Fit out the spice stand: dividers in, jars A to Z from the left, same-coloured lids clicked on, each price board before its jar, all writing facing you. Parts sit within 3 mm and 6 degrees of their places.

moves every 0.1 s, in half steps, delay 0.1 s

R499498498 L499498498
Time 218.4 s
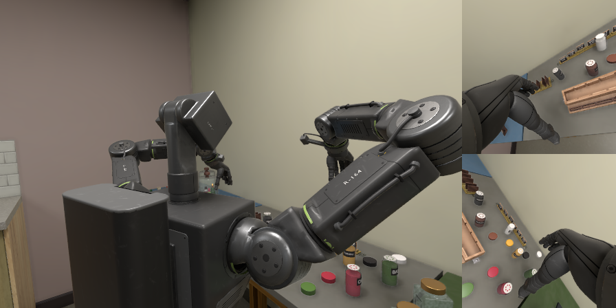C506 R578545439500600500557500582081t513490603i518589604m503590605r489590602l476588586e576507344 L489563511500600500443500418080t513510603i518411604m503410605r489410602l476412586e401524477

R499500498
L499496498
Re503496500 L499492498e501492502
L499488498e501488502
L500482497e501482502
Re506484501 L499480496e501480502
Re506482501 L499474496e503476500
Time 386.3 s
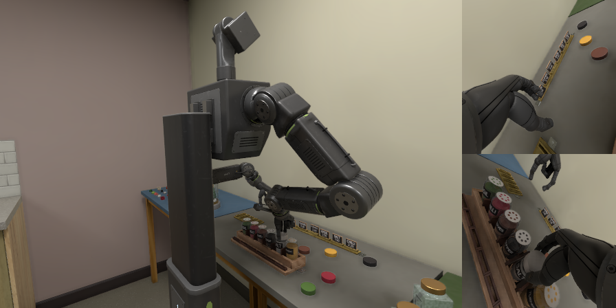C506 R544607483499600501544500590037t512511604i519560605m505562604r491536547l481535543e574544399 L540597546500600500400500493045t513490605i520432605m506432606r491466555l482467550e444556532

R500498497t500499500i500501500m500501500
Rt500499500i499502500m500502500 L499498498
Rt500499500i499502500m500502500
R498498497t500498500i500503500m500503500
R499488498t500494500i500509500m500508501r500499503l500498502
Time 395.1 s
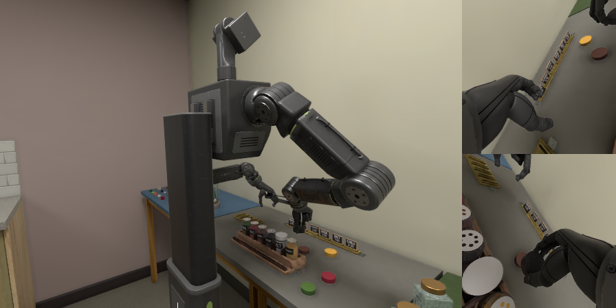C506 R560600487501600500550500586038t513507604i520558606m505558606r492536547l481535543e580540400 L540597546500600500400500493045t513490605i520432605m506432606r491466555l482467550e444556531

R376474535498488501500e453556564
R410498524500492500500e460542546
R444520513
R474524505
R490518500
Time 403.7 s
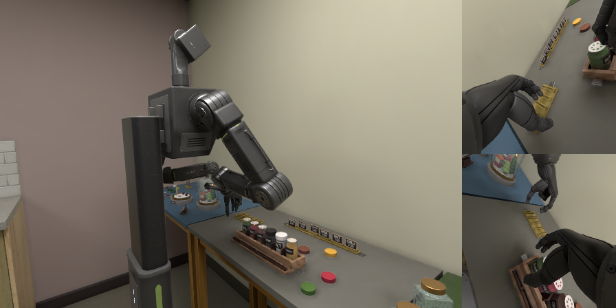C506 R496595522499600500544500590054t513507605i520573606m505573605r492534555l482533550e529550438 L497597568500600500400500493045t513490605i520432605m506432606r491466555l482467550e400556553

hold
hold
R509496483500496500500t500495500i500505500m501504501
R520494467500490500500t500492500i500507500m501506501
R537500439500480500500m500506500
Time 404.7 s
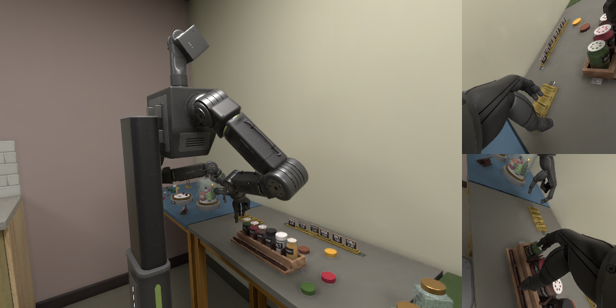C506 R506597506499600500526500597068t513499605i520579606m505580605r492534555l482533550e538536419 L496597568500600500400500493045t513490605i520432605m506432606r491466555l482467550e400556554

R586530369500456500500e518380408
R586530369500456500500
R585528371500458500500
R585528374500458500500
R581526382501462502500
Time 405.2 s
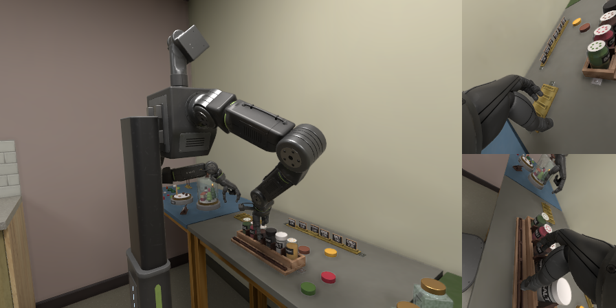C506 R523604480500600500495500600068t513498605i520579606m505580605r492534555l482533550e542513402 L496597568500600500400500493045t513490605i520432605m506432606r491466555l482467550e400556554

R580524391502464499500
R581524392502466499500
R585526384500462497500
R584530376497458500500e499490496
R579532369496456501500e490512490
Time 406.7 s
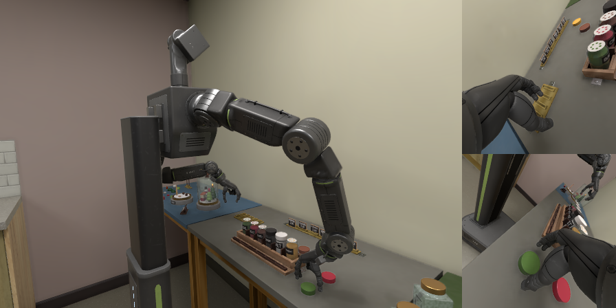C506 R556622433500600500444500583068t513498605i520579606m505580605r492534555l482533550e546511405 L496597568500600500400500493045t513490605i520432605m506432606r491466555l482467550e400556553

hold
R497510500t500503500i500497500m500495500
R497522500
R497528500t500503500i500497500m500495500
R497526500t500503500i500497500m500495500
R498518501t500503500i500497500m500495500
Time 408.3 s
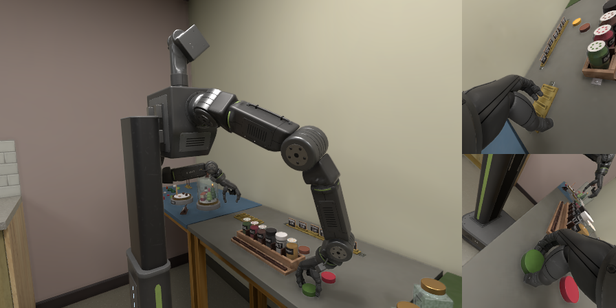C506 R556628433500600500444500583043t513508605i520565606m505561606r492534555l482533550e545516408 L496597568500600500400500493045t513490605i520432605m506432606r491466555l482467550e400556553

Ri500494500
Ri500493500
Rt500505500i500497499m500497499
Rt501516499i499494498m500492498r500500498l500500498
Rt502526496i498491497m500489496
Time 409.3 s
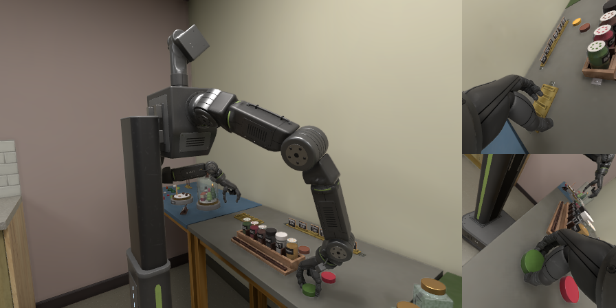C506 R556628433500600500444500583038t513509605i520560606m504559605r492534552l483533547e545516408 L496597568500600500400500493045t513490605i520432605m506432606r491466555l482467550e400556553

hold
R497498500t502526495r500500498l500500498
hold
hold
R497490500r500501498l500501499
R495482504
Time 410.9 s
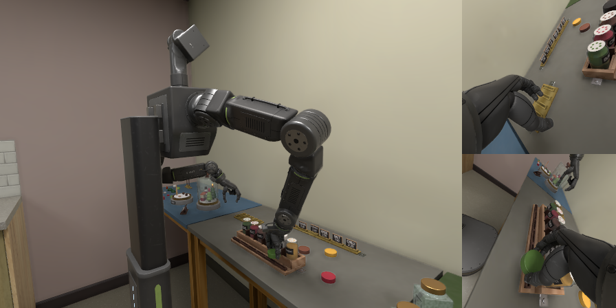C506 R534612462500600500478500598038t513509605i521560606m506559605r491535547l482535542e544506401 L496597568500600500400500493045t513490605i520432605m506432606r491466555l482467550e400556553

R431446644500546500500
R441448646500546500500
R449448650502546499500
R456450652502546499500
R461450653502546499500e513580626
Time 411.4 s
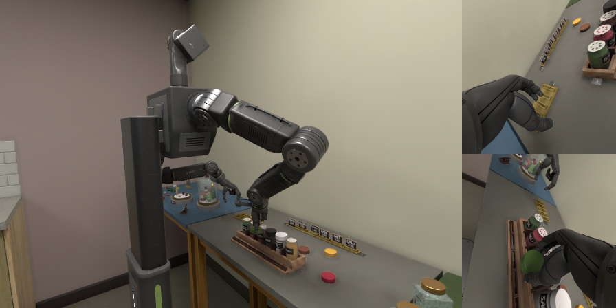C506 R520601493500600500512500599038t514509605i521560606m506559605r491536547l482535542e547517411 L496597568500600500400500493045t513490605i520432605m506432606r491466555l482467550e400556553

R468454653502544499500
R475464645502540499500
R479480630502536499500
R485504592500526500500
R490522556
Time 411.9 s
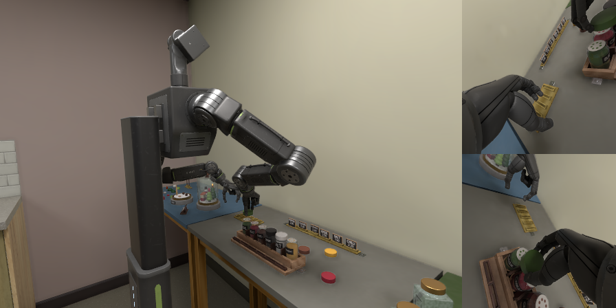C506 R515595522500600500539500592038t514509605i521560606m506559605r491536547l482535542e548532436 L496597569500600500400500493045t513490605i520432605m506432606r491466555l482467550e400556553

R495524524
R498518507502502499500
hold
R499504498
hold
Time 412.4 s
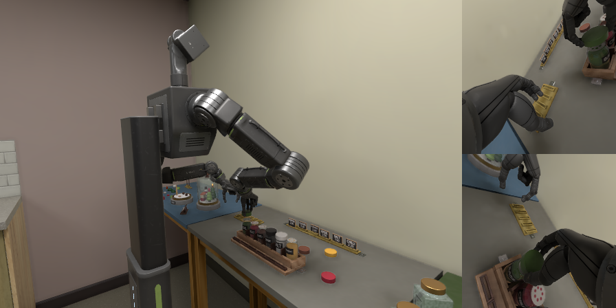C506 R514598527500600500544500590038t514509605i521560606m506559605r491536547l482535542e545536444 L496597568500600500400500493045t513490605i520432605m506432606r491466555l482467550e400556553

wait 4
R500500497
Re506494501
R500500497
hold
hold
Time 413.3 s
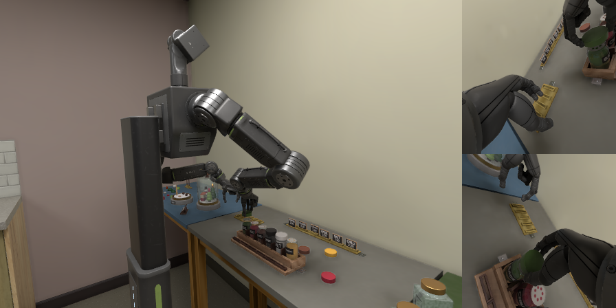C506 R515599527500600500544500590038t514509605i521560606m506559605r491536547l482535542e545536444 L496597568500600500400500493045t513490605i520432605m506432606r491466555l482467550e400556553

R499498498
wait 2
R499502498
R499504498497500500500
R499508498
R499510498
R499514498
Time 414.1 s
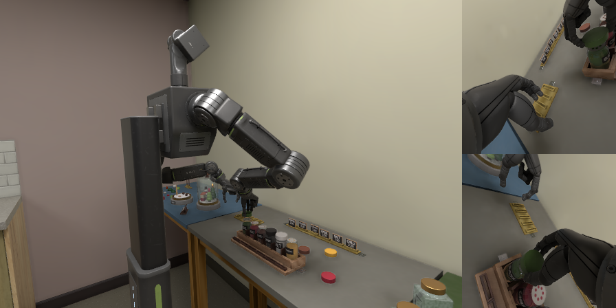C506 R515599527500600499543501590038t514509605i521560606m506559605r491536547l482535542e545536444 L496597568500600500400500493045t513490605i520432605m506432606r491466555l482467550e400556553

R499514498
R499514498
R499514498
R499514498
R499514498
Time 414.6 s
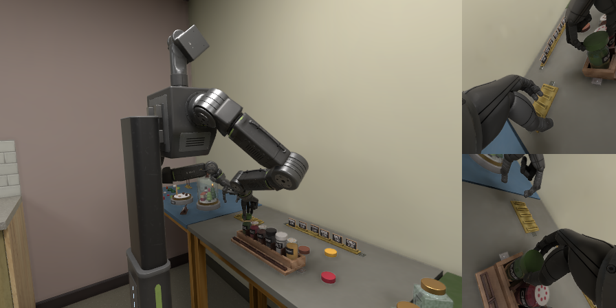C506 R515602527500600499543501590038t514509605i521560606m506559605r491536547l482535542e544537444 L496597568500600500400500493045t513490605i520432605m506432606r491466555l482467550e400556553

R499512498
R497512500
R499512498
R499512498
R499510498
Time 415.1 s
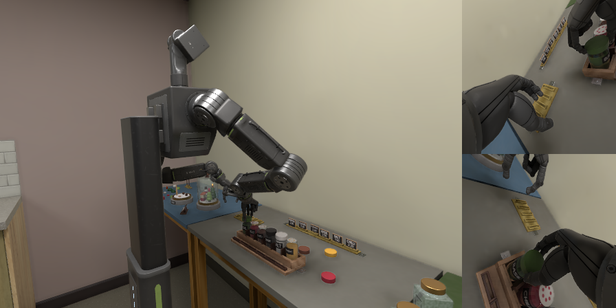C506 R515605527500600499543501590038t514509605i521560606m506559605r491536547l482535542e543538444 L496597568500600500400500493045t513490605i520432605m506432606r491466555l482467550e400556553

hold
hold
hold
R499500498t502520497i498489497m499491497
R499498498t501507499i499496499m500497499
Rt500499500i500501500m500501500
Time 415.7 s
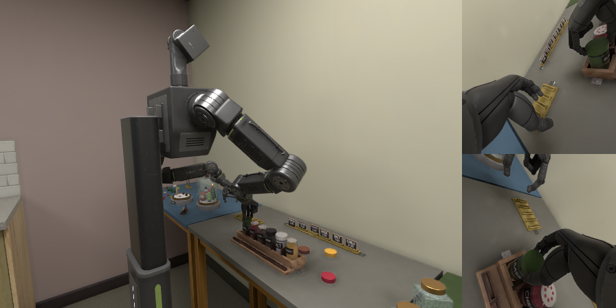C506 R515606527500600499544501590038t514509605i521560606m506559605r491536547l482535542e543539444 L496597568500600500400500493045t513490605i520432605m506432606r491466555l482467550e400556553

Rt500499500i500501500
Rt500499500i500502500m500502500
R499496498t500499500i500502500m500502500
R499490498t500496500i500507500m500508500r500499501l500500501
R499480498t499494500i500511500m500511500l501498502
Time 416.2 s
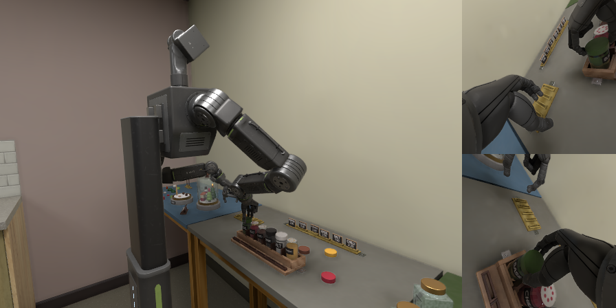C506 R515606527500600499544501590043t514506605i521562606m506561605r491536547l482535542e543539444 L496597568500600500400500493045t513490605i520432605m506432606r491466555l482467550e400556553

R500472500t499497500r500498505l500499503
R502470506t499501500r500499503l500498505e513486507
R506476518t499504500i499501499r500499503
R512486529r500500504
R514500532l501500502
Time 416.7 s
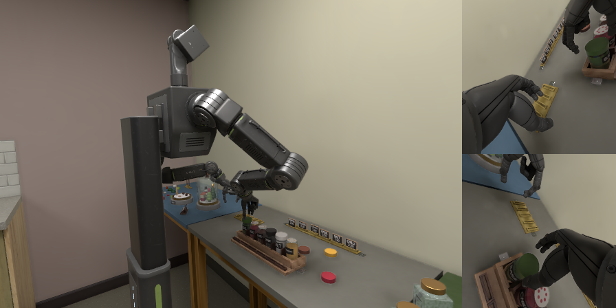C506 R515601528500600499543501590057t513503605i520573606m506572605r492534551l482533547e544537445 L496597568500600500400500493045t513490605i520432605m506432606r491466555l482467550e400556553

R515510529r500500503
R509520518t500501500
R503524510r500500501l500500501
R501524502
R500526497
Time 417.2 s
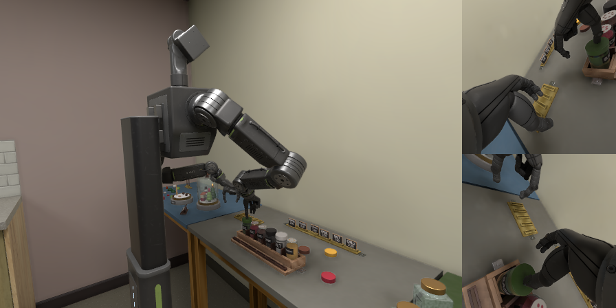C506 R518603533500600499543501590056t512504604i520573605m506572605r492534555l482533549e544537449 L496597568500600500400500493045t513490605i520432605m506432606r491466555l482467550e400556553

R500526497t501504500
R499524496
R501514494t502505501
R501504494t503506501
R501494494t504506501
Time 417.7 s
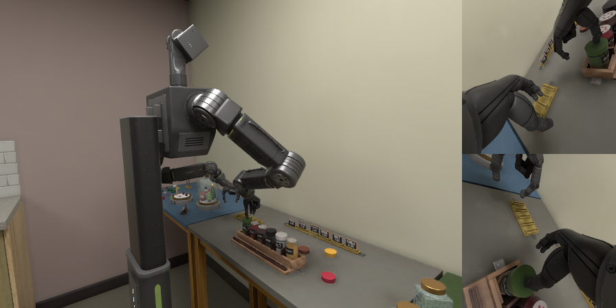C506 R517603533499600497543504590056t511503604i520573605m506572605r492534555l482533550e544537450 L496597568500600500400500493045t513490605i520432605m506432606r491466555l482467550e400556553

R499486496
Rt503506501e505494496
R499488498t501502500
Rt499498500 L496498498
hold
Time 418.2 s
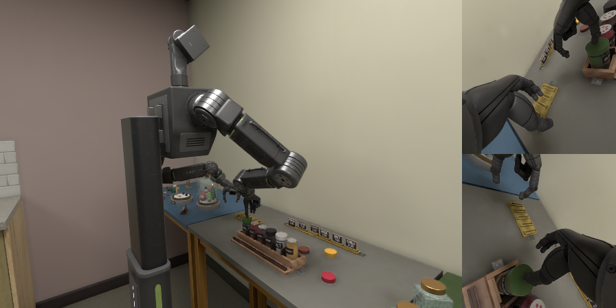C506 R518602533500600498543502590050t514509605i520573605m506572605r492534555l482533550e545537449 L496597568500600500400500493045t513490605i520432605m506432606r491466555l482467550e400556553

hold
hold
R505484494t499497499i500502500m500503500
R515470486500502500500t499492499i500507500m500507500
R542470466500506500500t499493500
R569482445500510500500
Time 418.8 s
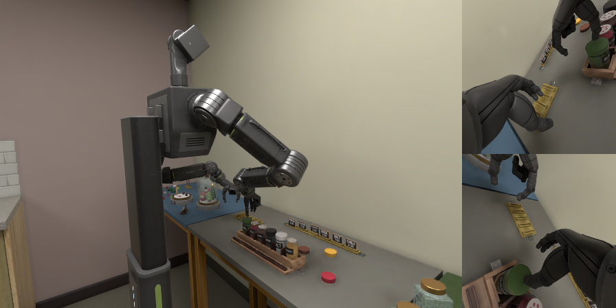C506 R519600532500600499544501590058t513504604i520575605m506575605r492534555l482533550e546535448 L496597569500600500400500493045t513490605i520432605m506432606r491466555l482467550e400556553

R595504427500514500500e521462419
R610524416502516499500e516462412
R616538411503518500500e507464414
R617546410502518499500e502468420
R616548408500518500500e496472430
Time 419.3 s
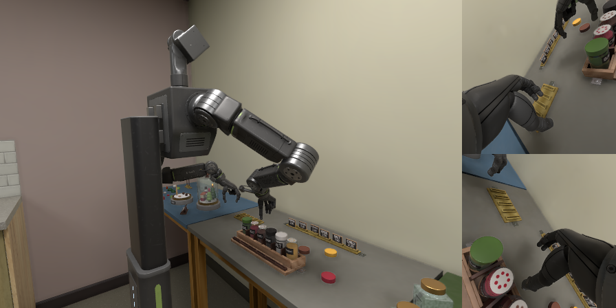C506 R536601520500600499551501586067t512499605i520579605m506579605r492534555l482533550e549529434 L496597568500600500400500493045t513490605i520432605m506432606r491466555l482467550e400556553

R616550408500518500500e497474440
R616550411500518500500
R611552415502516499500
R597556426502514499500
R577558439502512499500
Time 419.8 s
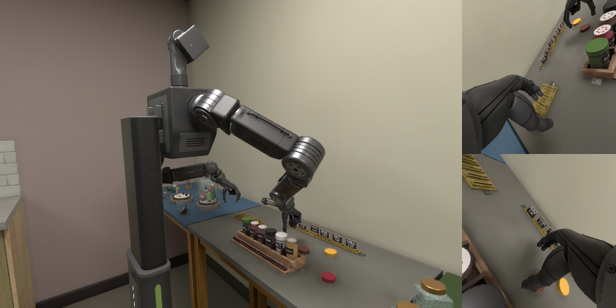C506 R559611502499600500561501579067t512499605i520579605m506579605r492534555l482533550e548524422 L496597568500600500400500493045t513490605i520432605m506432606r491466555l482467550e400556553

R550558459
R526552478
R510536490499502498500
hold
hold
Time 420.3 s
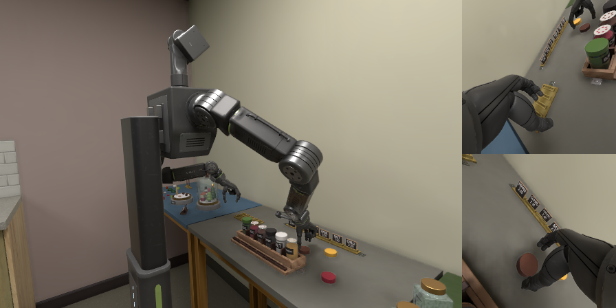C506 R569622494499600500565500576067t512499605i520579605m506579605r492534555l482533550e546527421 L496596568500600500400500493045t513490605i520432605m506432606r491466555l482467550e400556553

hold
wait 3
R498498501
R500498503
hold
hold
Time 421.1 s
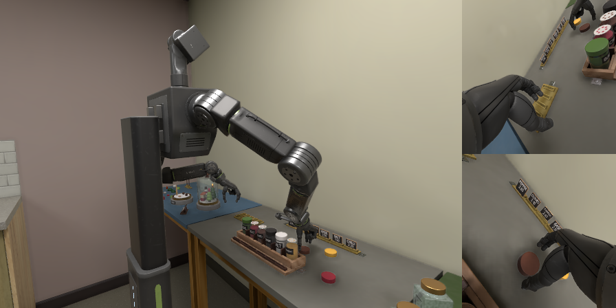C506 R570622494500600500565500576067t512499605i520579605m506579605r492534555l482533550e546528422 L496597568500600500400500493045t513490605i520432605m506432606r491466555l482467550e400556553

hold
hold
R497510500t500504500i500493500m500495500
R497522500
R496528501t500504500i500494500m500495500
R496526501t500504500i500494500m500495500
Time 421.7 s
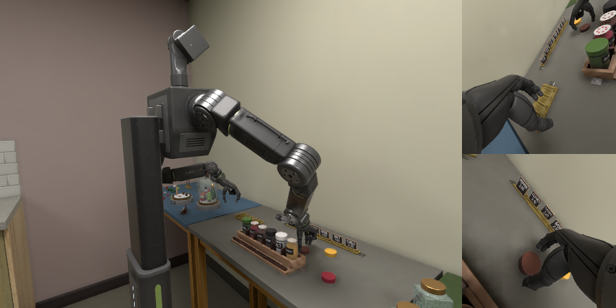C506 R570624494500600500565500576059t512502605i520573605m506575605r492534555l482533550e546529422 L496597568500600500400500493045t513490605i520432605m506432606r491466555l482467550e400556553

R497518500t500504500i500494500m500495500
Rt500504500i500494500m500495500
Rt500504500i500495500m500495500
Rt500504500i500495500m500495500
Rt500504500i500495500m500495500
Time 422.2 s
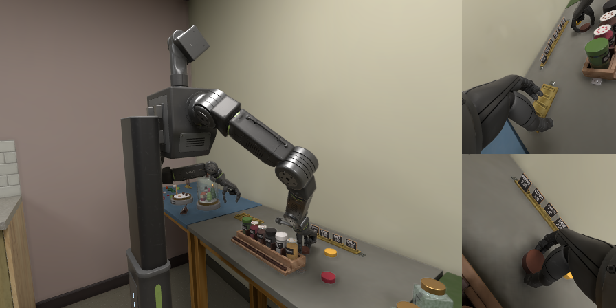C506 R569627494500600500565500576046t512508605i520566605m506568605r492534555l482533550e544531424 L496597568500600500400500493045t513490605i520432605m506432606r491466555l482467550e400556553

Rt500504500i500496500m500495500
Rt500499500i500501500m500495500
Rm500495500
Rt501505500i500498500m500499500
Rt501516498i500493499m499496498r500500498l501500499
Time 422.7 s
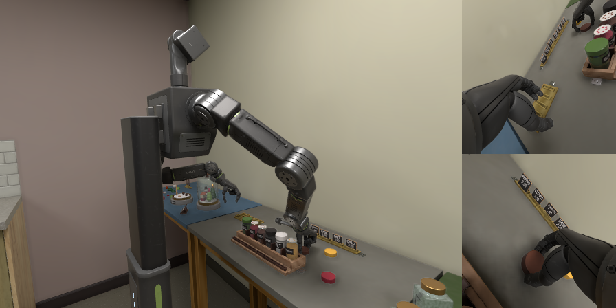C506 R569627494500600500565500576043t512507605i520564605m506562605r492534555l482533550e544531424 L496597568500600500400500493045t513490605i520432605m506432606r491466555l482467550e400556553

Rt502526496i499488498m499492497l501500498
Rt501525495i499488498m499489496r500500498
Rt502525494i499486497m500487496r500500498l501500498
Rr500500498l501500498
Rt502524495r500500498
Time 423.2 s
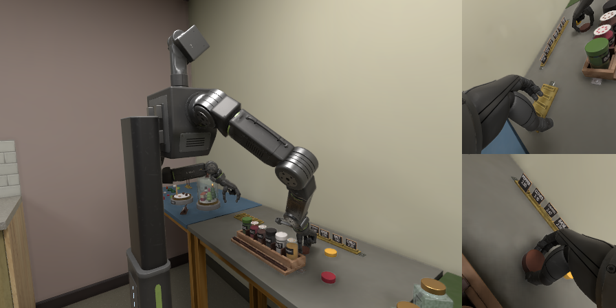C506 R569627494500600500565500576038t512512604i520563605m505562605r492534553l483533548e544531424 L496597568500600500400500493045t513490605i520432605m506432606r491466555l482467550e400556553

Ri498486497r500500498l500500498
hold
R499492498r500500498l500500498
R496480501
R482460503500496500500r500500498l500501498e513472487
R463438508500494500500e516462478
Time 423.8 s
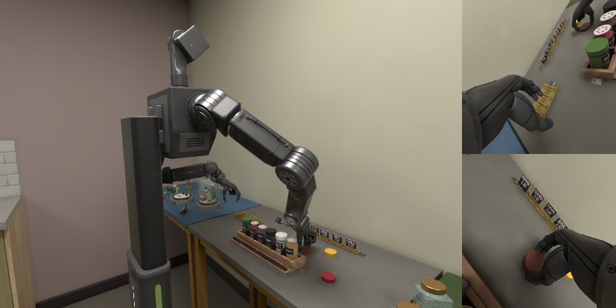C506 R569627494500600500565500576038t512511604i520562605m505562605r492534550l482533545e545531423 L496597568500600500400500493045t513490605i520432605m506432606r491466555l482467550e400556553

R437416513500488500500e517454469
R413400519500484500500t502525495r500501499l500501499e513454465
R397388523500482500500e512454466
R391384526500480500500
R388388525500480500500
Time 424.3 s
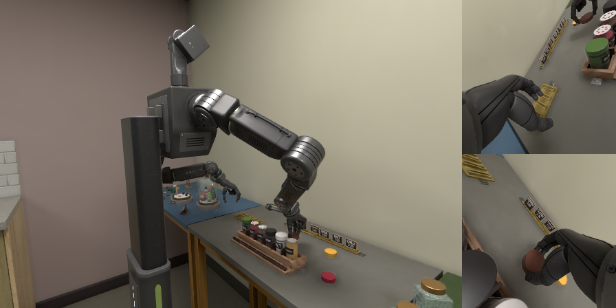C506 R558611497500600500560500580038t512511604i520562605m505562605r492535548l482534543e547523418 L496597568500600500400500493045t513490605i520432605m506432606r491466555l482467550e400556553

R390396524500480500500m500488497r499501499l500501500
R390416524500480503500
R397440523500480503500
R415480520500484503500
R438516515500488500500e498526524
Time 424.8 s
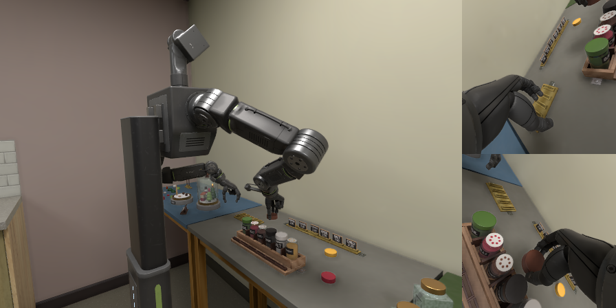C506 R537592502500600500549500587038t512511604i520562605m506562605r491536547l482535543e548519416 L496597568500600500400500493045t513490605i520432605m506432606r491466555l482467550e400556553

R463540508
R480544503500496500500
R490534500
R496520498
hold
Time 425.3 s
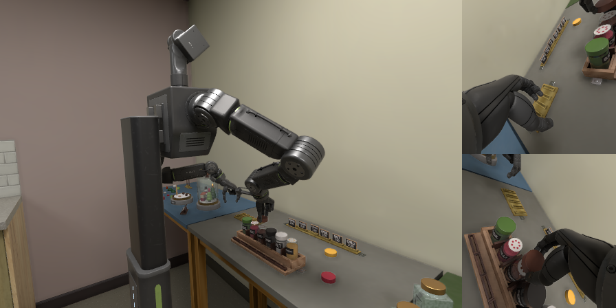C506 R529597504500600500544500590038t512511604i520562605m506562605r491536547l482535543e547524419 L496597568500600500400500493045t513490605i520432605m506432606r491466555l482467550e400556553

hold
hold
hold
R497502500502500499500
R497504500502500496500
R497508500
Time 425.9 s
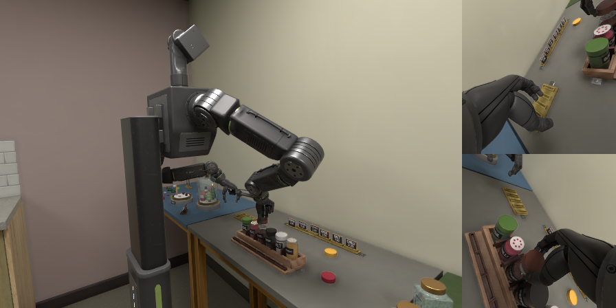C506 R529599504500600500544500590038t512511604i520562605m506562605r491536547l482535543e547524419 L496597568500600500400500493045t513490605i520432605m506432606r491466555l482467550e400556553

R497510500
R498512501
R497512500
R499514498
R499514498
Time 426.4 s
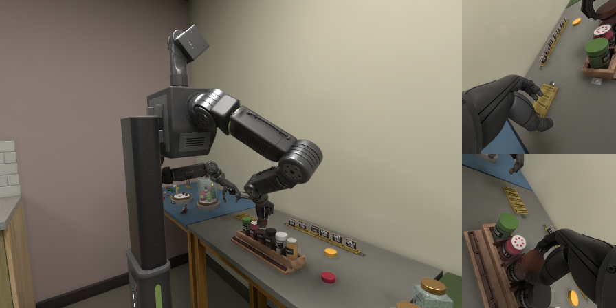C506 R529601504501600501544499590038t512511604i520562605m506562605r491536547l482535543e546526420 L496597568500600500400500493045t513490605i520432605m506432606r491466555l482467550e400556553

R499514498
R497514500
R497512500
R497514500
R500514500
